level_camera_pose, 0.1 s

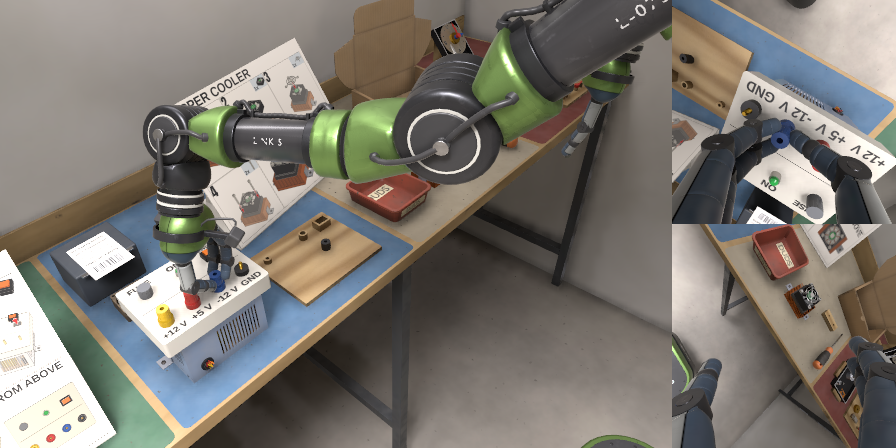R 364 486 888, -44 81 39, -21 -51 83, 126, tips 0 -75 146, 12 74 147, -12 74 147. L -223 560 583, 8 98 20, -37 22 -90, 7, tips 0 13 145, 12 -12 147, -12 -11 147. Base. Camera 703, -4 63 78, 100 7 0
R591621472456581539479449583126t500500500i500500500m500500500 L444640396508598520463522410007t500500500i500500500m500500500 B500500500

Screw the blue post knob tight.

L444640396505597522478523405009t500502500i500498500m500499500
